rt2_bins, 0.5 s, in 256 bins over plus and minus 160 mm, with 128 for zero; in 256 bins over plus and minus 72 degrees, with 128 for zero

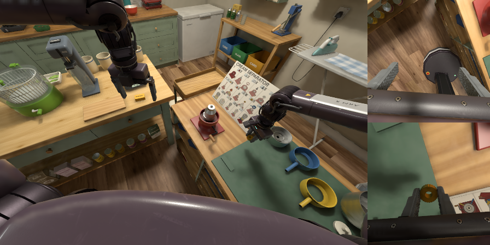R 490 -309 114, 0 0 -100, 93 38 0, 30. L 462 221 375, 0 0 -100, 0 -100 0, 110. Base. Camera 129 8 695, 58 7 -81, 12 -99 0

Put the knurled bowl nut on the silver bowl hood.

0 149 163 149 128 128 162 207 128 128 128 128 128 128 0 128 128 128
